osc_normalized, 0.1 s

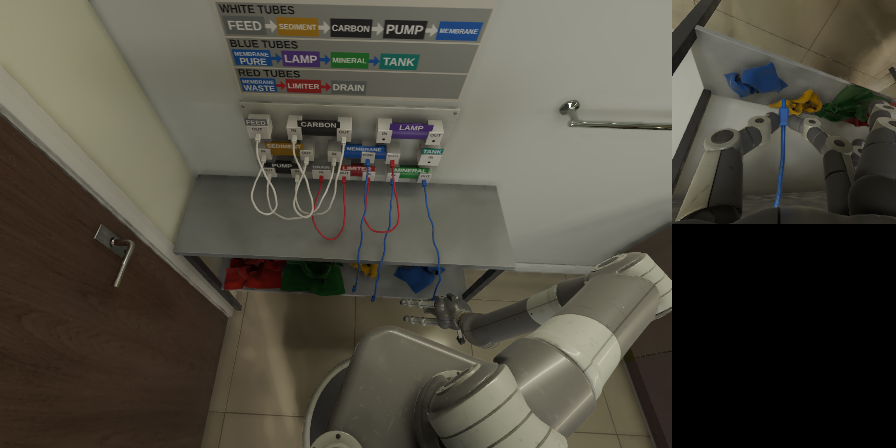R 457 -15 619, 44 38 -81, -63 78 2, 7, tips 0 -17 175, 30 113 166, 0 14 177, -30 112 168. Base. Head 22 60. Camera 2 182 1769, 47 19 -86, 37 -93 0

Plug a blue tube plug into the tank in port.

[-0.005, -0.022, 0.049, -0.023, 0.021, 0.027, 1.00, 0.000, 0.000, 0.000, 0.000, -0.015, 0.012, 0.000, 0.000, 0.000, 0.000, 0.014, -0.008, 0.000, 0.000, 0.000, 0.000, 0.000]
